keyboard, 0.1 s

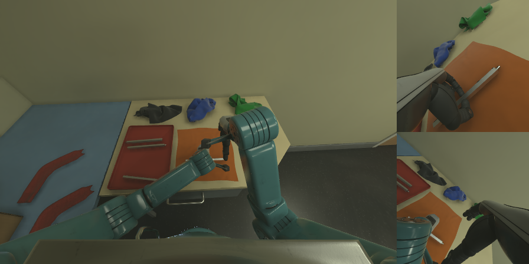R 85 403 279, 0 100 0, 0 0 100, 96, tips 15 -12 123, 21 106 124, 4 106 125. L 26 622 321, 1 100 0, 3 0 -100, 3, tips 19 -33 106, 18 -58 108, 6 -45 63. Base. Head 0 52. Camera 1427, 0 78 62, 100 0 0

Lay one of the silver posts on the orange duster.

L> f1 x3
